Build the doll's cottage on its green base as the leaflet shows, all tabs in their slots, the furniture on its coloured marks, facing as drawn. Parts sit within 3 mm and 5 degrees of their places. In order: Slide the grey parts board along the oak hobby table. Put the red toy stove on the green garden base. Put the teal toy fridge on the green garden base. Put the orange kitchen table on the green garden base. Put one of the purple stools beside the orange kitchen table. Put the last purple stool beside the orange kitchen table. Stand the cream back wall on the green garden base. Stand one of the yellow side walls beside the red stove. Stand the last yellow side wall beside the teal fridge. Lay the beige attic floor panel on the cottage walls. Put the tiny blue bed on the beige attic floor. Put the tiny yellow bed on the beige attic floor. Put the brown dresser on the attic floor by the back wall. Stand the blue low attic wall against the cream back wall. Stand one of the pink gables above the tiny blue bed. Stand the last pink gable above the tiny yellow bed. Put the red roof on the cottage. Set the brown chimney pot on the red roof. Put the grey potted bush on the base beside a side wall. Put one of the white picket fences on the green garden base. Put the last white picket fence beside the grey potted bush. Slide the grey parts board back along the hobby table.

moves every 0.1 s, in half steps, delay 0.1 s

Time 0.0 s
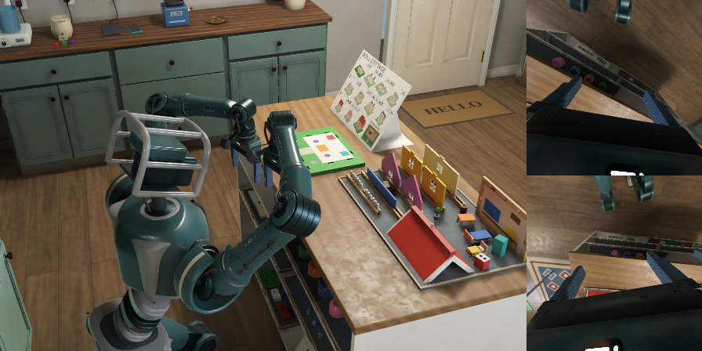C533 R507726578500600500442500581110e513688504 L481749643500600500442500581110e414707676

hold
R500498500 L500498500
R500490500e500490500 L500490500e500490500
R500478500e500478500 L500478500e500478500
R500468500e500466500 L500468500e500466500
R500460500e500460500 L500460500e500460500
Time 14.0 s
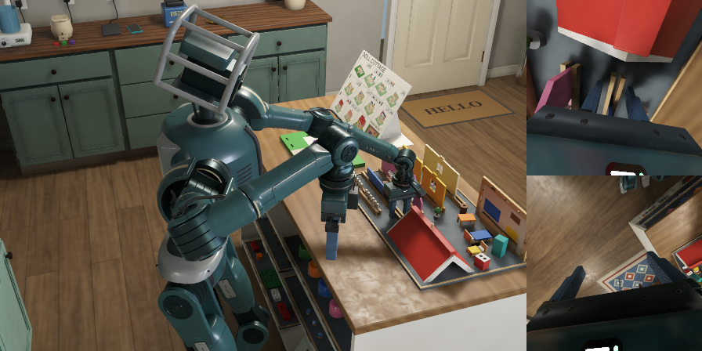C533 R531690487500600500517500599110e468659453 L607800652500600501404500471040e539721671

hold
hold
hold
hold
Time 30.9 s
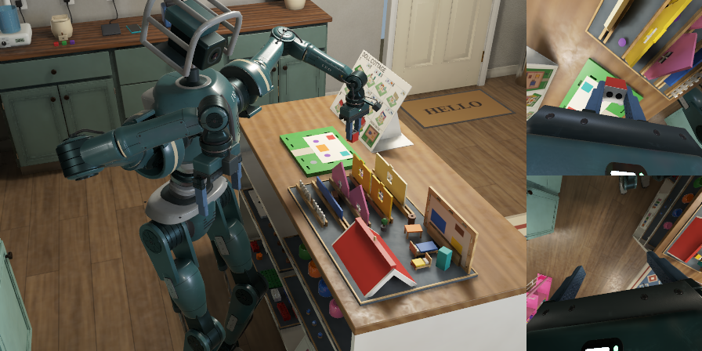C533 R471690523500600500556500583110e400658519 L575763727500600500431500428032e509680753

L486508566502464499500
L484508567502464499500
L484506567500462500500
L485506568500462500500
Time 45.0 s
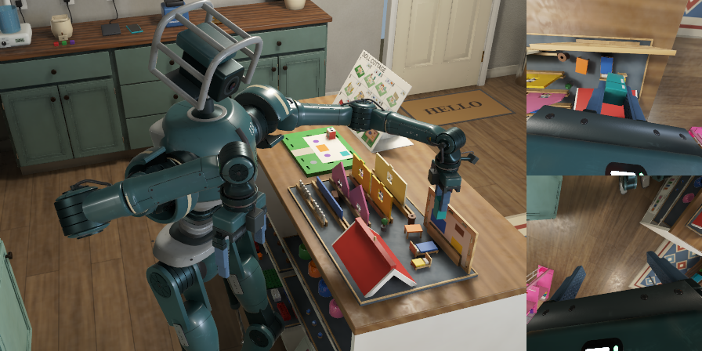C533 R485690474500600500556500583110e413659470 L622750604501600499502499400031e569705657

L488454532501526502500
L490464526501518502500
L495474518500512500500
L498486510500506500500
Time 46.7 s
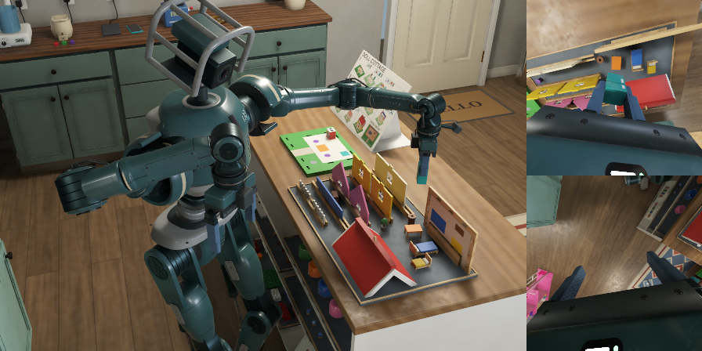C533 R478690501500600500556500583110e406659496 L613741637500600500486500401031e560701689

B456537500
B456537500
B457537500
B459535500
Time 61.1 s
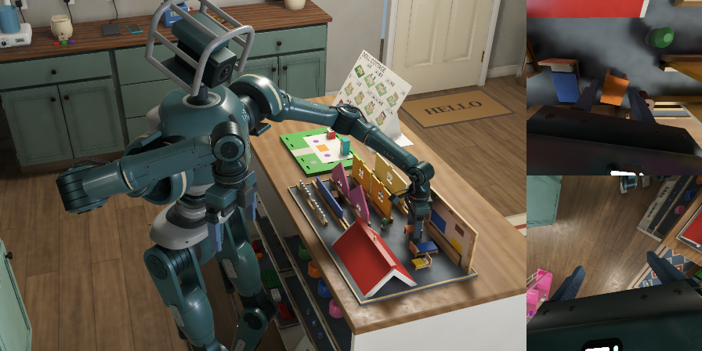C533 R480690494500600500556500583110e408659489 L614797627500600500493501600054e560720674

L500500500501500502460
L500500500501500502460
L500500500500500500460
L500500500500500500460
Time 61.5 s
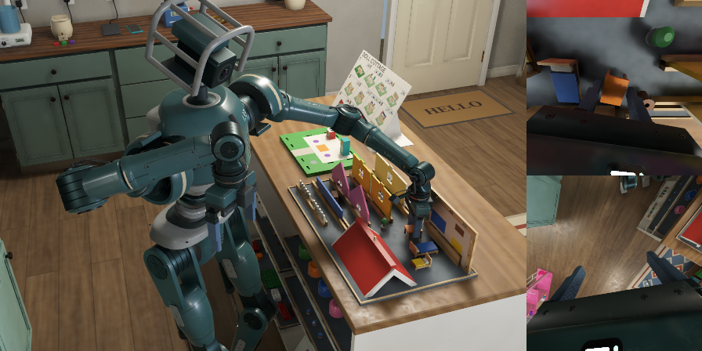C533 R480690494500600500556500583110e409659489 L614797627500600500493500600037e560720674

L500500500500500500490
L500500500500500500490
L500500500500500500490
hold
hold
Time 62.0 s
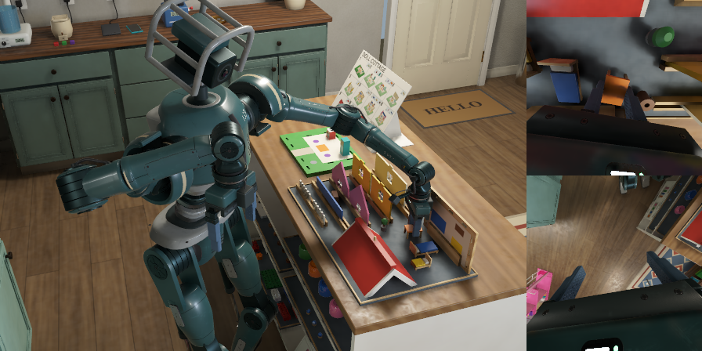C533 R480690494500600500556500583110e409659489 L614797627500600500493500600034e560720674

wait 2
L499484498
L499466498
L500438500
L499416503
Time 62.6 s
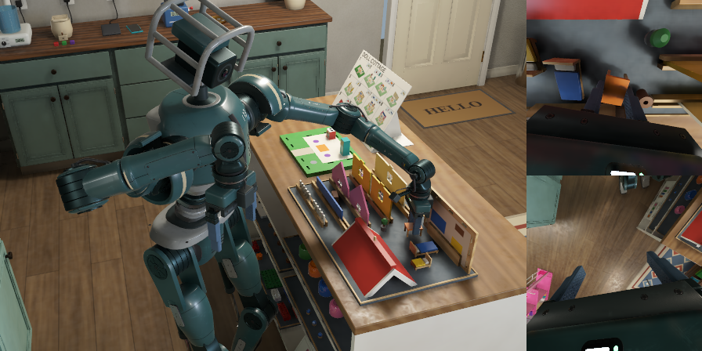C533 R480690494500600500556500583110e409659489 L614792627500600500493500600034e561717676

L497400512500498500500
L490400526500494500500
L477416552500484500500
L466438575501476502500
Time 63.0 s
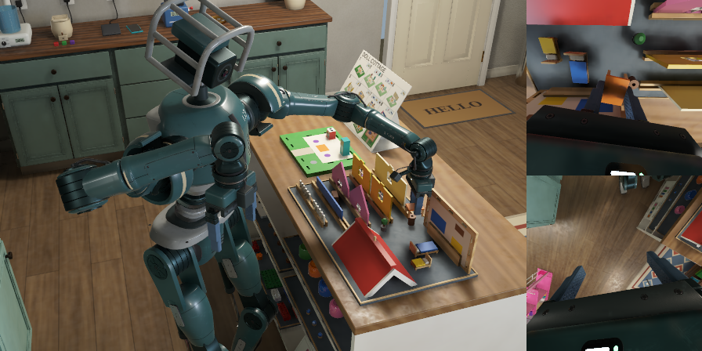C533 R480690493500600500556500583110e409659489 L612770632501600500488500599034e559709686

L458460592501472502500
L457476599499468503500
L454488602499464503500
L456494601500464500500
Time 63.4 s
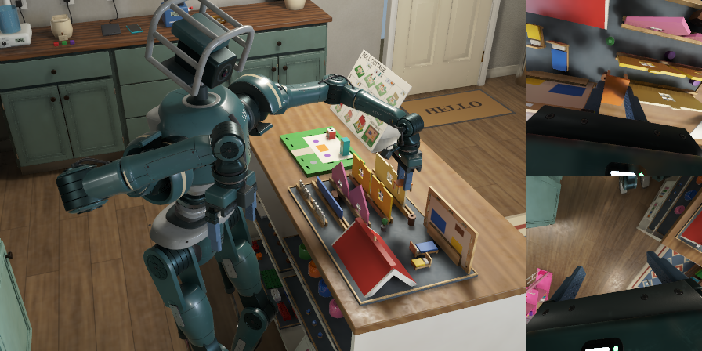C533 R480690494500600500556500583110e409659489 L603763653500600500465500594034e548700704

L455498599500464500500
L457500599501462502500
L458502596501460502500
L459502593500460500500
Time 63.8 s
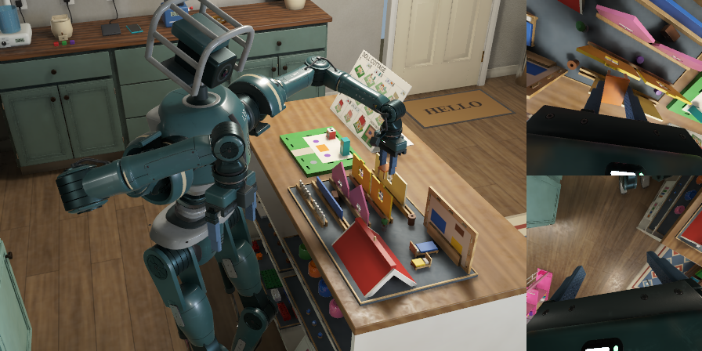C533 R480690494500600500556500583110e409659489 L594763673500600500441500581034e535690716

L460502591500462500500
L460500591500462500500e442460526
L461500588500462500500
L463500587500462500500
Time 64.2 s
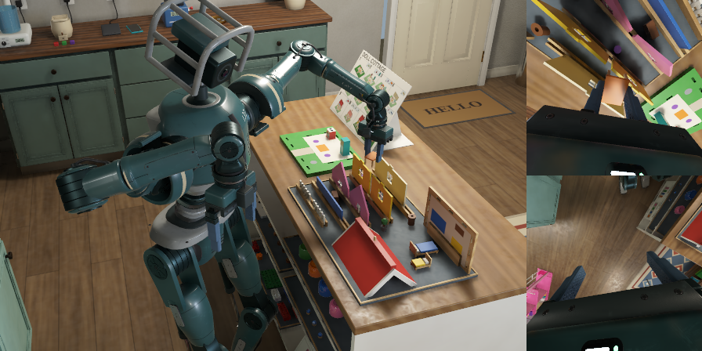C533 R480690494500600500556500583110e408658489 L586764690500600500423500564034e522680722

L461502588501462502500
L461502588501462502500
L460500591500462500500
L461500593500462500500
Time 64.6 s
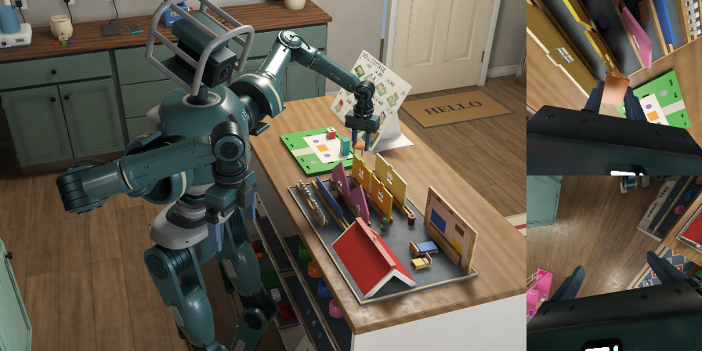C533 R480690494500600500556500583110e408658489 L577764711500600500407500536034e512673724

L459500593500462500500e459486506
L459502593500462500500e461494507
L458502596500462500500
L455502599503462501500
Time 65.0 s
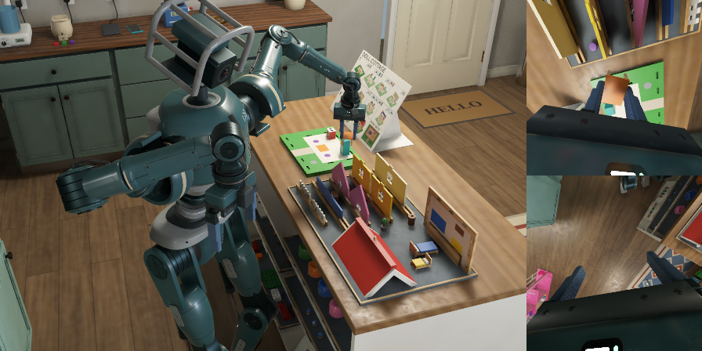C533 R480690494500600500556500583110e409658489 L568764731500600499400500509034e504671725

L454506602503464501500
L456512601500466500500
L457522599500468500500
L459536593502470499500
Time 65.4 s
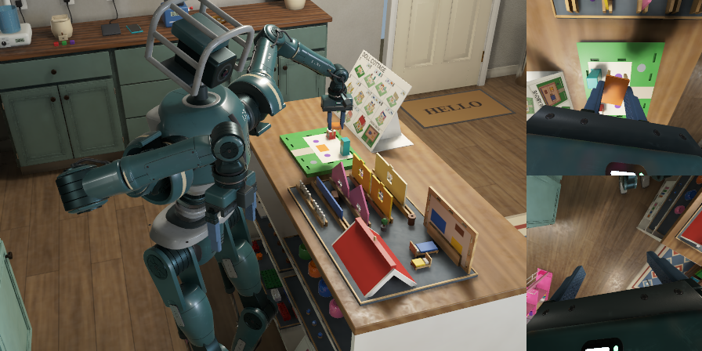C533 R480690494500600500556500583110e408659489 L559767752500600499401500483034e501673726

L466558579503474501500
L473576563503482501500e522564510
L486582537502490499500e525562506
L494578516
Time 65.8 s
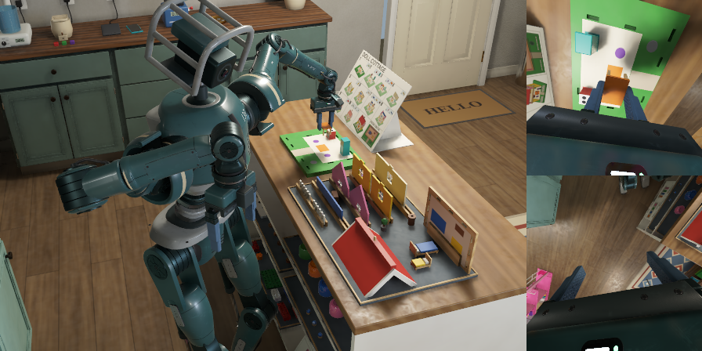C533 R480690494500600500556500583110e409659489 L553779765500600500405500470034e505684728

L498558501
L501536497
L500518500
hold
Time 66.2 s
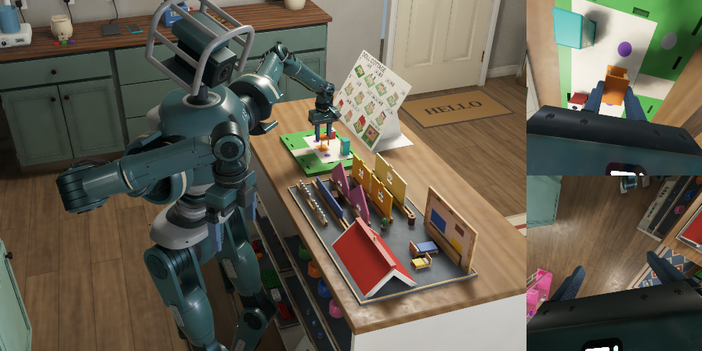C533 R480690494500600500556500583110e408658489 L553790766500600500405500469034e508689727

hold
hold
hold
L500506500498500501500
L500510500
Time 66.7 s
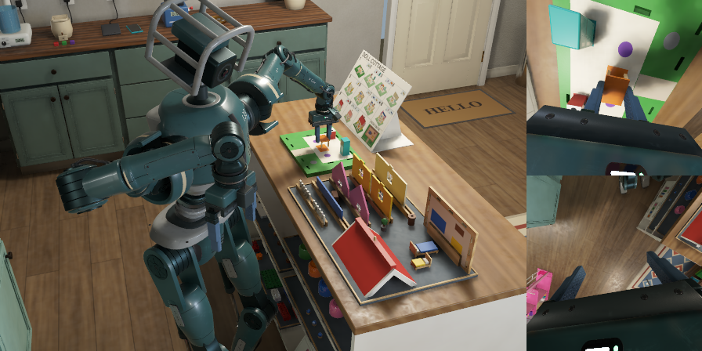C533 R480690494500600500556500583110e408658489 L553792766500600499405500469034e508690727

L500514500
L499514498
L500514500
L500512500
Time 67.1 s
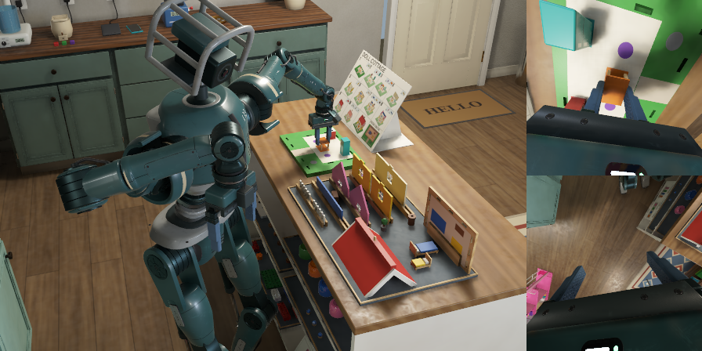C533 R480690494500600500556500583110e408658489 L553794766500600499405500469034e510692727

hold
hold
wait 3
L500504500498502501511
hold
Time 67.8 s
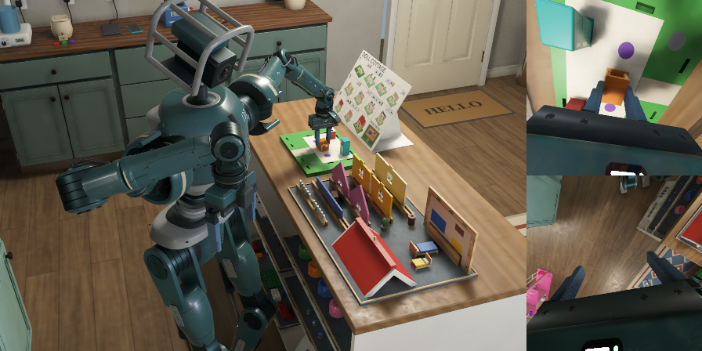C533 R480690493500600500556500583110e408658489 L553795766500600499405500469040e510693727

L500502500500500500500
hold
hold
hold
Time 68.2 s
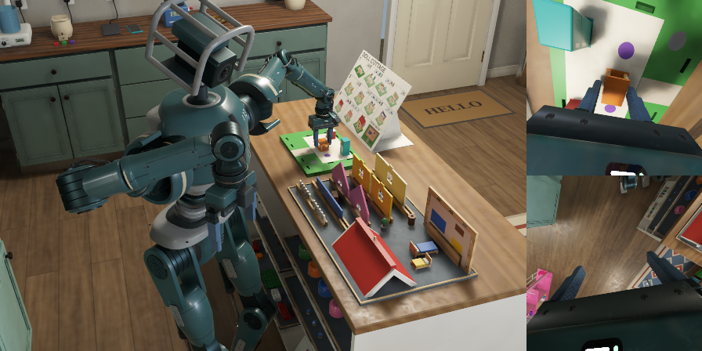C533 R480690493500600500556500583110e408658489 L553795766500600499405500469045e510693727

hold
L500486500
L501468497
L502446490500496500500
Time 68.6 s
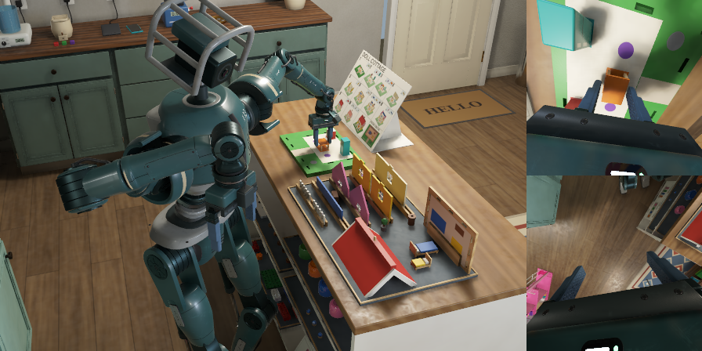C533 R480690494500600500556500583110e409658489 L553792766500600499405500470045e509691727

L505430478499490498493
L512426455499480498500
L519434436501470497500
L523450426501464497500e482442490
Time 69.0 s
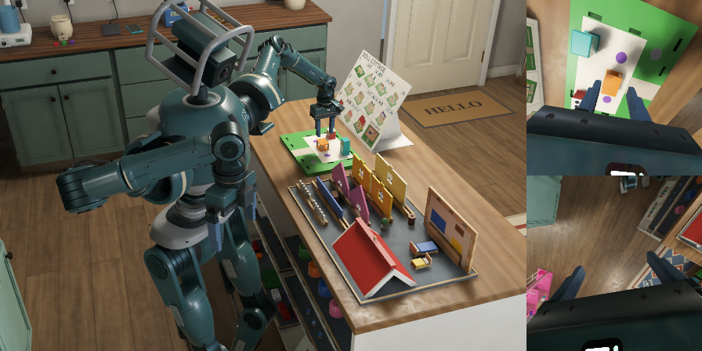C533 R480690494500600500556500583110e409658489 L555777758501600500410501457045e504677727

L524464423500462496500
L523476426498462495500
L522482428498462496500
L521484431498462496500
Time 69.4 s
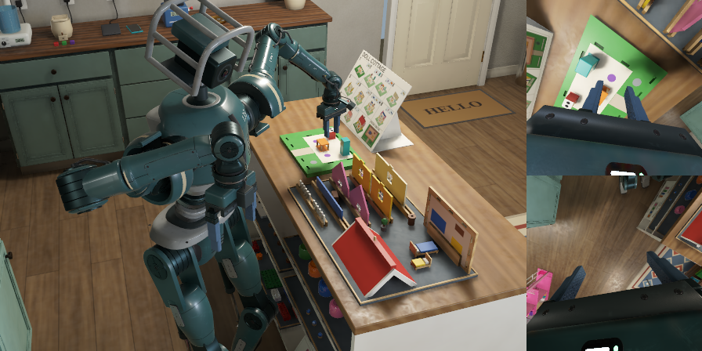C533 R480690494500600500556500583110e409659489 L561771740505600501427504432038e503668724

L521486431498462496500
L520490434498462495500
L520492434498462495500
L520492434498462496500
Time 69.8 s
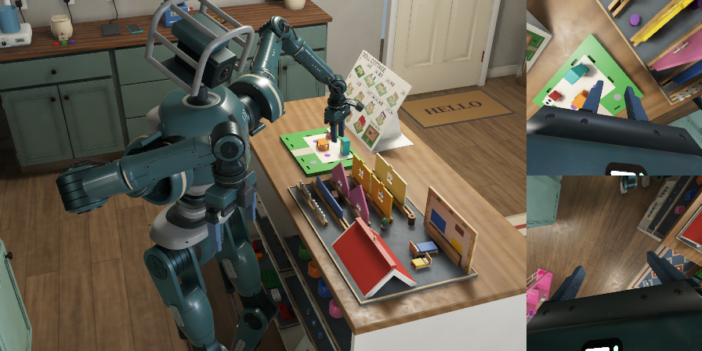C533 R480690494500600500556500583110e409659489 L565768728508600502446505416038e507662721

L520490434498462496500e520480486
L520490434498462495500e518482487
L519490436498464495500e521488488
L519492434498464495500
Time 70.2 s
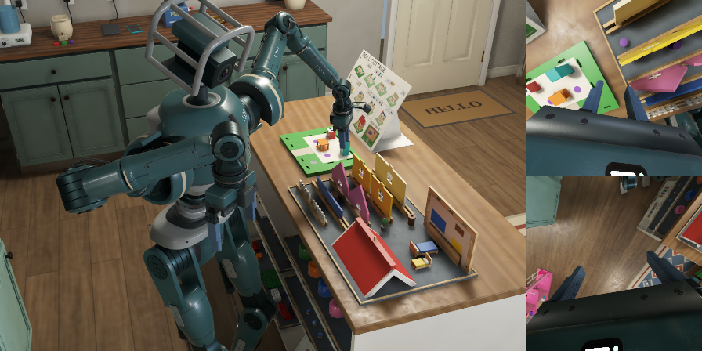C533 R480690494500600500556500583110e409658489 L569766714510599503470506405038e512658718

L521492431498462495500
L521494431496462495500
L522496428496462495500
L523500426496462495500
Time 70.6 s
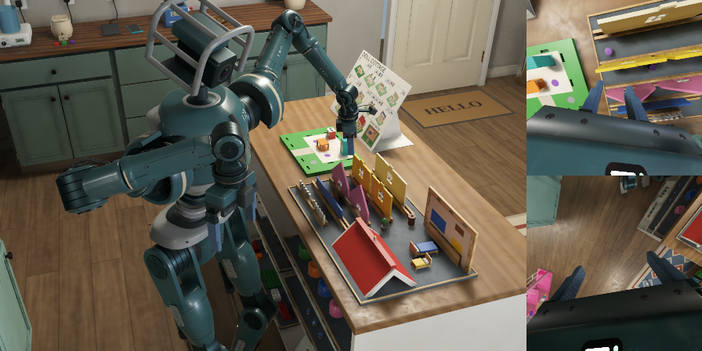C533 R480690494500600500556500583110e409658489 L573765699513599504497504400038e518656715

L524506421496462495500
L525518419496464495500
L524532417496466495500
L519550436498474495500
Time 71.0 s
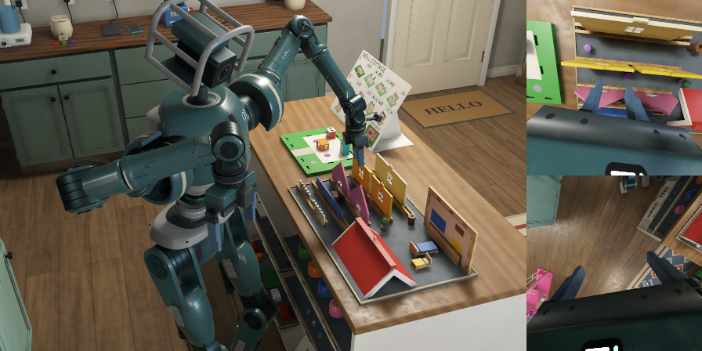C533 R480690493500600500556500583110e409658489 L578768682515599505523501403038e527664714

L512558459498482496500
L507548481
L502532495
L500516500
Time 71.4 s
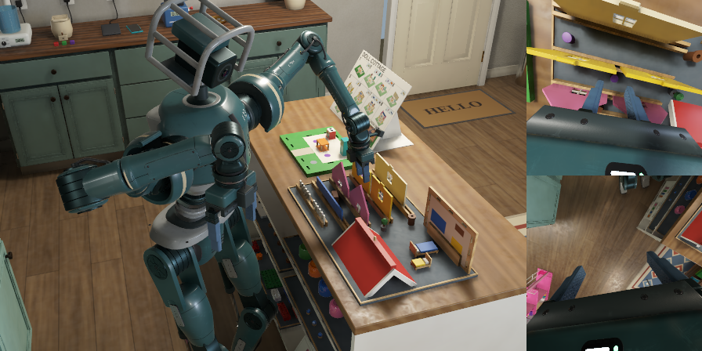C533 R480690494500600500556500583110e409658489 L580779677516599505530500405038e533675715

L500508500
L500502500
hold
hold
L499512498
